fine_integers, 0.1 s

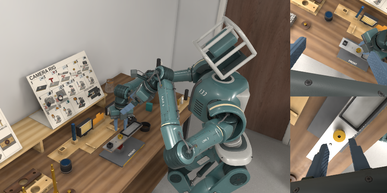R 494 28 168, 2 2 -100, -94 -35 -3, 36. L 446 193 426, 62 -16 -77, -25 -97 1, 110. Base. Camera 385 1238 1120, 0 -85 -53, -100 -3 5
49370,2754,16757,-25591,17703,-149,3574,44553,19349,42567,28469,-3570,10349,11000,0,0,0

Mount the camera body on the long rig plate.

49382,2742,17078,-25593,17703,-130,3574,44563,19361,42556,28468,-3564,10346,11000,-8,32,-3
